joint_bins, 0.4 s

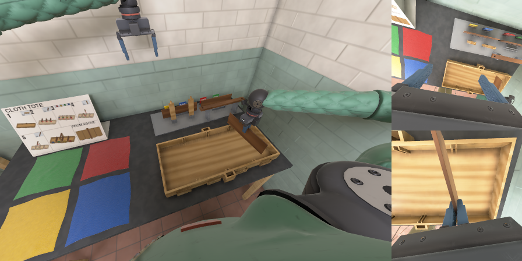R joints 70 88 -87 132 78 -78 35, 503 -466 161, 0 0 -100, 18 -98 0, 5. L joints 107 23 -90 89 -75 96 -113, 796 -27 508, 0 0 -100, 0 -100 0, 110. Torso joints 776. Base. Head -20 48. Camera 137 -33 713, 62 -23 -75, -34 -94 0

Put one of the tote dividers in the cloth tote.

123 126 127 128 124 131 166 0 128 128 128 128 128 128 128 255 128 128 128 128 128 128
